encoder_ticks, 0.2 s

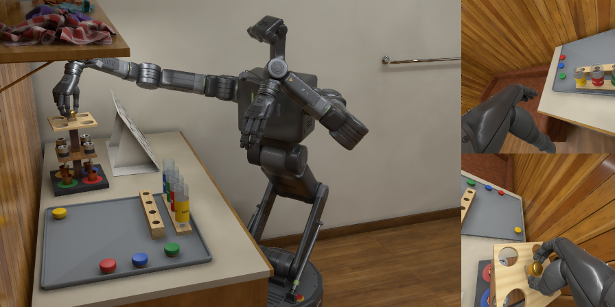R joints 107 58 -71 36 92 -84 -36, 556 -587 1111, 0 0 -100, 97 26 0, 34, tips 16 22 125, 24 71 126, 6 72 125, -10 40 66, -21 39 60. L joints 93 34 -52 105 63 -110 56, 500 149 1134, -1 0 -100, -100 0 1, 96, tips 15 12 123, 21 -106 124, 4 -106 125, -13 -107 122, -28 -104 102. Torso joints 264. Base. Camera 1766 796 1665, -80 -46 -38, -50 86 1
3270,2710,1240,2462,3090,1092,1635,34,16,22,125,24,71,126,6,72,125,-10,40,66,-21,39,60,3103,2435,1455,3244,2760,798,2684,96,15,12,123,21,-106,124,4,-106,125,-13,-107,122,-28,-104,102,264,0,0,2048

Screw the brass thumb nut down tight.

3271,2709,1240,2458,3090,1090,1631,34,15,22,124,24,71,126,6,72,125,-10,40,66,-21,39,59,3104,2435,1455,3245,2760,797,2685,96,15,12,123,21,-106,124,4,-106,125,-13,-107,122,-28,-104,102,264,0,0,2048
